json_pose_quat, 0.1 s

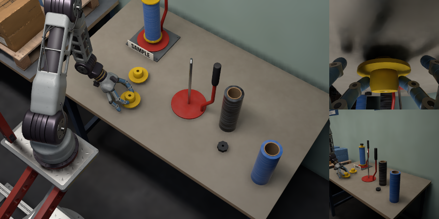R 693 6 779, 22 -60 -77, 94 34 1, 112, tips 18 -65 147, 18 64 147, -18 29 149, -18 -30 149. Camera -79 -814 2403, 43 33 -84, 59 -81 -2
{"arm": {"position": [0.693, 0.006, 0.779], "rotation": [0.282, 0.542, 0.767, -0.195], "gripper": 0.112, "thumb": [0.018, -0.065, 0.147], "index": [0.018, 0.064, 0.147], "middle": [-0.018, 0.029, 0.149], "ring": [-0.018, -0.030, 0.149]}}

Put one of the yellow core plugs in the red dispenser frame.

{"arm": {"position": [0.697, 0.000, 0.820], "rotation": [0.283, 0.542, 0.767, -0.194], "thumb": [0.018, -0.064, 0.147], "middle": [-0.018, 0.015, 0.146], "ring": [-0.018, -0.015, 0.146]}}
